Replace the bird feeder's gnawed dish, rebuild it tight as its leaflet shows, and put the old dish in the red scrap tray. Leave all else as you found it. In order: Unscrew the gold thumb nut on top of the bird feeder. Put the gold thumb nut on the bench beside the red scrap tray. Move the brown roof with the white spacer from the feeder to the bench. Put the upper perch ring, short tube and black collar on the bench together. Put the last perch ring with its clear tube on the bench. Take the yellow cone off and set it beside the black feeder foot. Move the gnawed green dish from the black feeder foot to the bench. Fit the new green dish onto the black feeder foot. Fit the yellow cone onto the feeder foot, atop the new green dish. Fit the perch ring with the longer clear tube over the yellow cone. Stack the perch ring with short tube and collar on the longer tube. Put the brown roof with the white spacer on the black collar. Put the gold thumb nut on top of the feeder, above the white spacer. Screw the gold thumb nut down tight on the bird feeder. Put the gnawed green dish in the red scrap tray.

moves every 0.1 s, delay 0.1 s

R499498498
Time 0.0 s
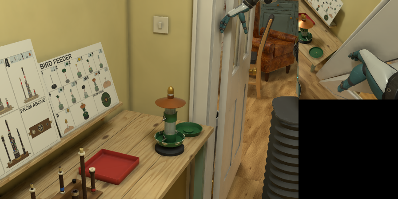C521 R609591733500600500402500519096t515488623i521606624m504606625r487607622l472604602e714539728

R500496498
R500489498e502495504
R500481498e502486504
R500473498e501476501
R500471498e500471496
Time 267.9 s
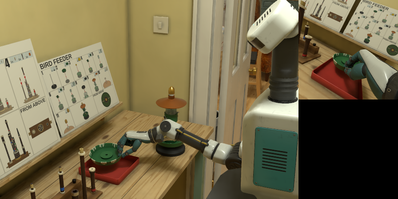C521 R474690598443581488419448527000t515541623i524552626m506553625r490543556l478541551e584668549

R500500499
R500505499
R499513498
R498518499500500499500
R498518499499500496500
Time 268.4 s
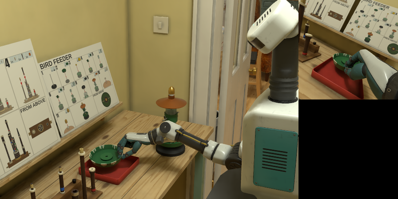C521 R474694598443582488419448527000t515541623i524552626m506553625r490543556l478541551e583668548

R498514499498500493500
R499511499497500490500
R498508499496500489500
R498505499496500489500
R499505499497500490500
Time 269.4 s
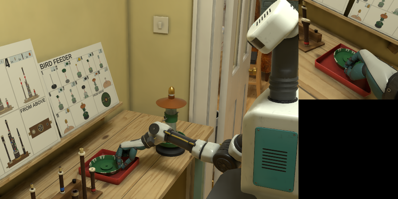C521 R473704598463591480410470530000t514540624i523551625m506552624r490543556l478541551e573665548

Ri493476487
hold
Rt504524490i497487495m499488493
Rt500501500i499500500m500499500
Rt500498500i499502500m500502500
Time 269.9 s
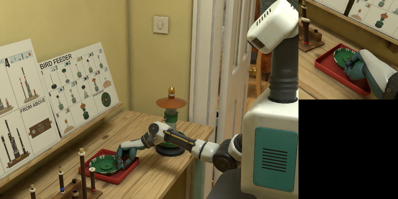C521 R473704598464591480409470530000t515538624i525551626m508552625r490543556l478541551e572665548

Rt499497499i499506500m499504500
R501496499t500491500i500515501m500511500r500499502l500499501
R502493499t500487499i500515499m499513500r500496503l500499504
R505489501t501492500i500509499r500499505l500499503
R507483502r500499503l501499505
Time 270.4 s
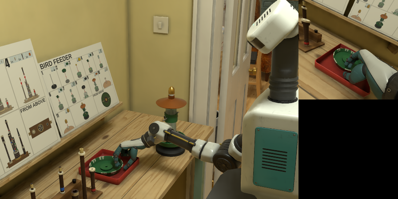C521 R474702598464591481409470530025t515526624i524566625m506566625r490540559l478540554e573665549

R508478503m500501501r500501505l501499504
R509477503l501499504
R508480503l500500502
R506486502r500500502l500500501
R502491500
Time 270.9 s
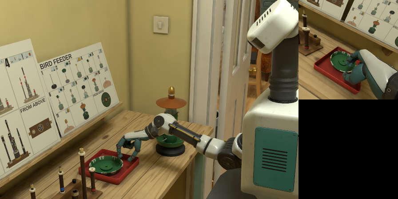C521 R478693600464591481409470530026t515526624i524567625m506567626r490541564l479539559e578664552

R501495499r500499501
Rr500499501
hold
hold
R501497499t500488501i500513501m500513500
R503494498t500477501i500524501m500524500
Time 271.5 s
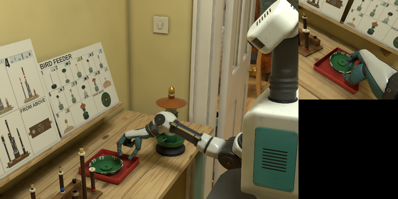C521 R478692600464591481409470530031t515524624i524570625m506570626r490540566l479539559e578664552

R506490497t500479500
R508486496
R511481495
R514478494
R517473494
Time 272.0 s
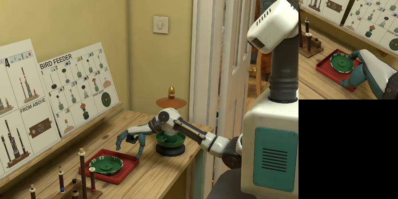C521 R482685599464591481409470530073t515503624i524590626m506591626r490540566l479539559e584665554

R518472493
R517472493
R515475494
R512479495
R509483496
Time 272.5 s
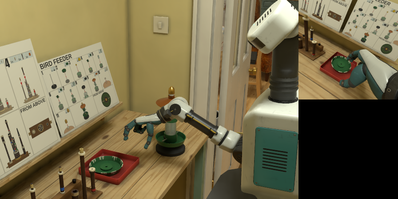C521 R490673596464591481409470530073t515503624i524590626m506591626r490540566l479539559e594663558

R506488497
R504492497
hold
R501497498
hold
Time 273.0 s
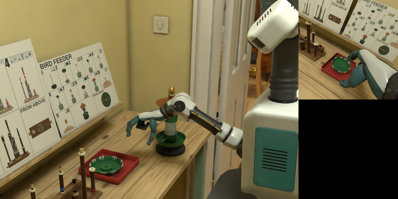C521 R492670596464591481409470530073t515503624i524590626m506591626r490540566l479539559e596662560

hold
hold
hold
hold
hold
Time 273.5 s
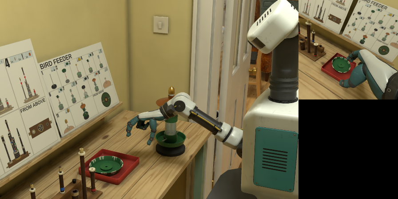C521 R492670596464591481409470530073t515503624i524590626m506591626r490540566l479539559e596662560

hold
hold
hold
hold
hold
